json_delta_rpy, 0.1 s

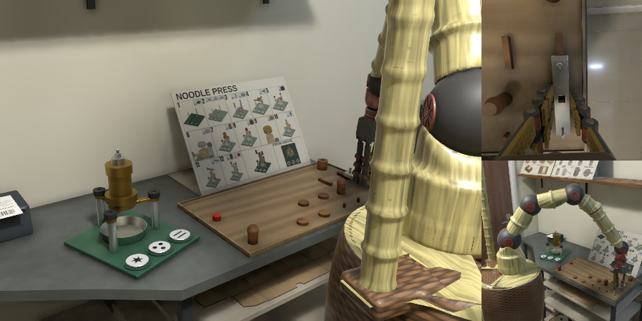R 601 -299 837, 8 3 -100, 21 -98 -2, 24. Base. Camera -429 566 1372, 85 -39 -35, -41 -91 1

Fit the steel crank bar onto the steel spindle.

{"arm": {"position": {"x": 0.5, "y": 0.9, "z": 12.8}, "rotation": {"roll": 0.0, "pitch": 0.1, "yaw": -0.5}, "grip": 0.00}}
